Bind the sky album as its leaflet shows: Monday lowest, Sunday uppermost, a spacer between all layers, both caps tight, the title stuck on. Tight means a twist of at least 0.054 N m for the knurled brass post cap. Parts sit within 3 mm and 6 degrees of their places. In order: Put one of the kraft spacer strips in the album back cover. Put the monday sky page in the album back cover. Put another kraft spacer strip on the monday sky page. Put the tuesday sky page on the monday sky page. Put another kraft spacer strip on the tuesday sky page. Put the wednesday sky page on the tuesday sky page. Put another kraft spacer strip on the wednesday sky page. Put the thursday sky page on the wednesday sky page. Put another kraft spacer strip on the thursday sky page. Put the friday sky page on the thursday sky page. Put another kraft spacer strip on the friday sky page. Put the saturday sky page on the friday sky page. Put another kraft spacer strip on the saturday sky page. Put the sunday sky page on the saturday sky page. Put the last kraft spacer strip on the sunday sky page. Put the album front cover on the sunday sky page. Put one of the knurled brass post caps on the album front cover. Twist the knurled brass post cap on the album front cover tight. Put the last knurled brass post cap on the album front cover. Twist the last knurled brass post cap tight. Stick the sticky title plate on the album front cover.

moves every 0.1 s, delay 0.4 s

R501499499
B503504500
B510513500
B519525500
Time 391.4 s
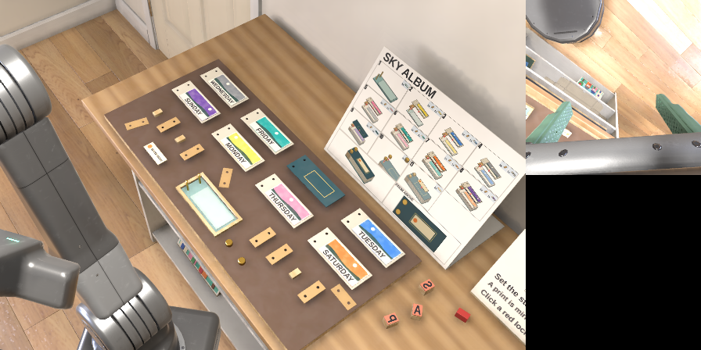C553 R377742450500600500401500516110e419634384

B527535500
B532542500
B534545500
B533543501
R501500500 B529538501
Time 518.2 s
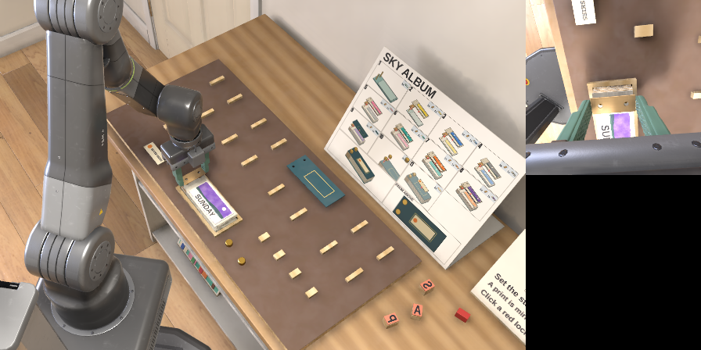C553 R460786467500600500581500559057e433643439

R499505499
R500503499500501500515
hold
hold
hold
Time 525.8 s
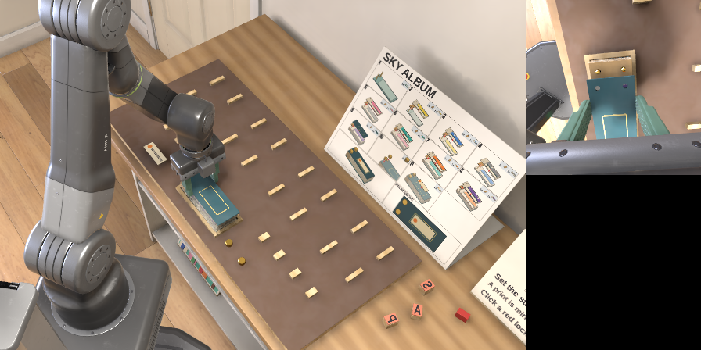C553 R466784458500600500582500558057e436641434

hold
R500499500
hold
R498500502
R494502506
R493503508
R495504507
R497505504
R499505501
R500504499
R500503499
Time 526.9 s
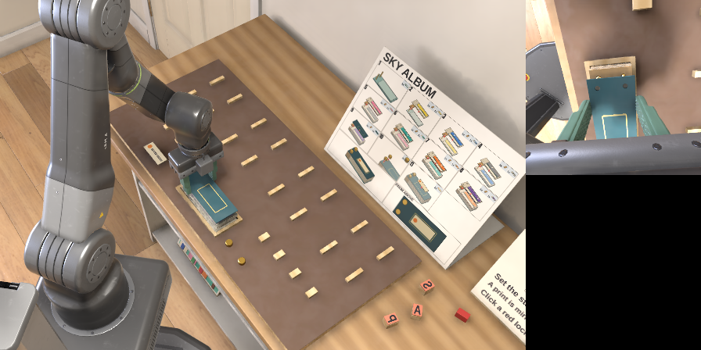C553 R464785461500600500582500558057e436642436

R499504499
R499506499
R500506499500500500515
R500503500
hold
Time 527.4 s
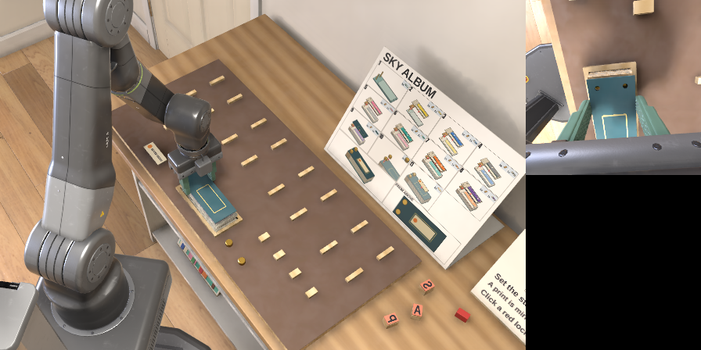C553 R464788462500600500582500558057e436644439

hold
hold
hold
R501496496500498500500
R503493491500494500493
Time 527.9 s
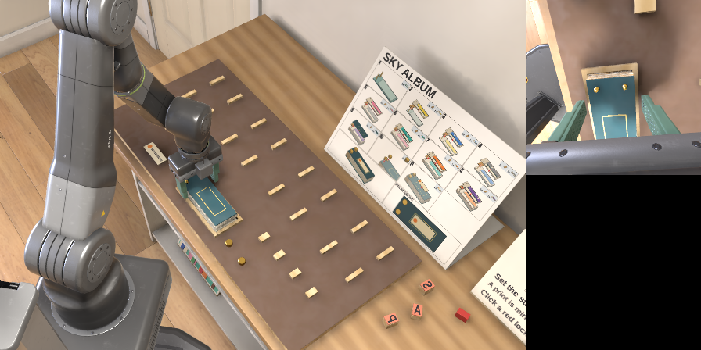C553 R464790462500600500582500558072e437645441

R507493485500482499500
R509495481500469499483
R511497478500461500500
R512498476500457500476
R513499475500455500500
R512499475500454500489
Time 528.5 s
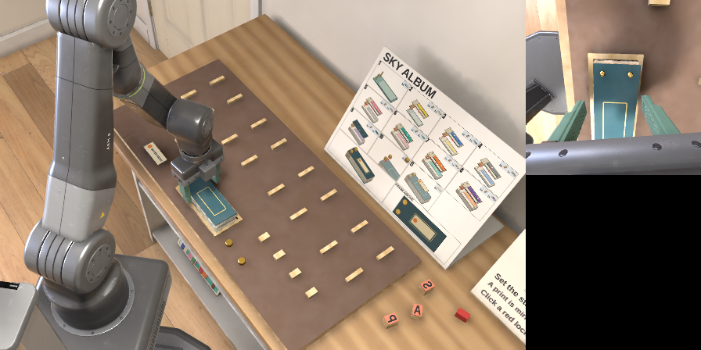C553 R467787456501600500564500577068e438643436

R512500475500454500500
R513500476500454500497
R513501476500454499500
R512501475500455499500
R511501476499457499500
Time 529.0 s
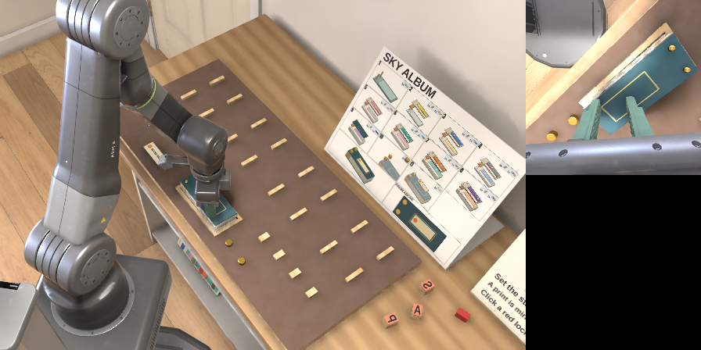C553 R473787445500600501494499600033e443641431

R511501478499460499500
R508502483500470500500
R505502488500482500500
R503501494
R500500498499498500500
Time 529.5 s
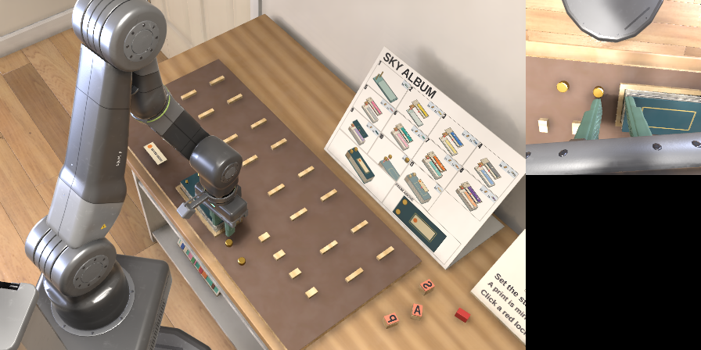C553 R480788432500600500422500563030e450641425

hold
hold
R499503501
R499508501
R499512501
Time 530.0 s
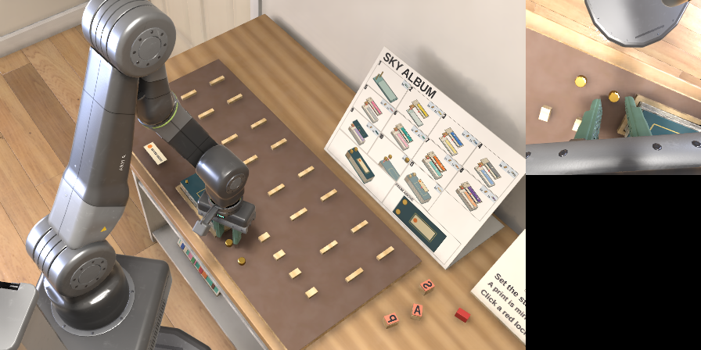C553 R482788427499600500410499543030e453642423

R500515500
R499513500
R499509500
R499504500
hold
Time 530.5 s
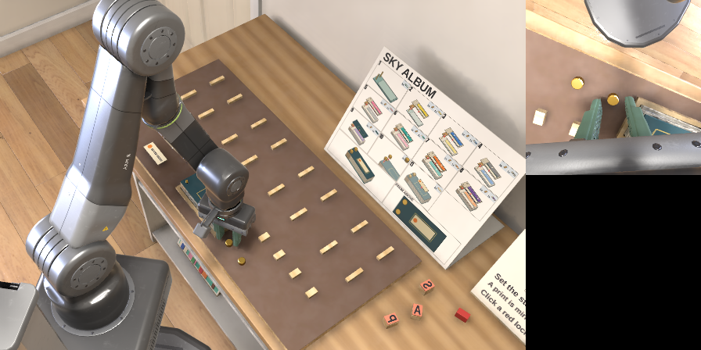C553 R482792428499600500410499543030e456644426

hold
R499499499500500499479
hold
R499500500
hold
hold
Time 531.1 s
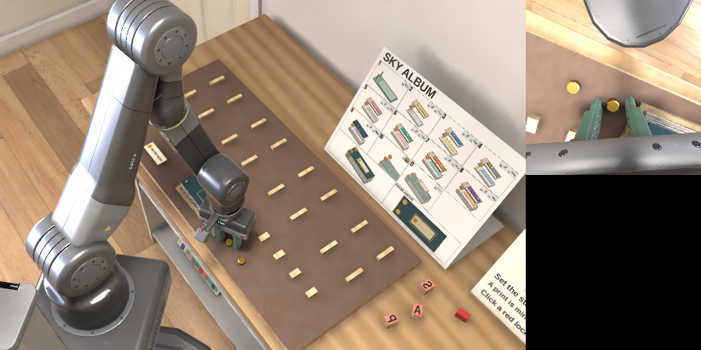C553 R482796428499600500410499543030e460647430

hold
R499498500
R499492500
R499485500500498500500
R498482503500487500500
R496482506500475500500
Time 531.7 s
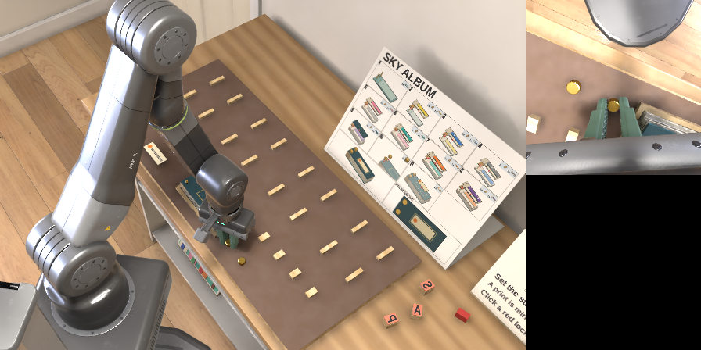C553 R482796428500600500410500543015e459647430

R493483511500464500500
R492485515500458500500
R490488518500456500500
R489492520500456501500
R489495521500456501500
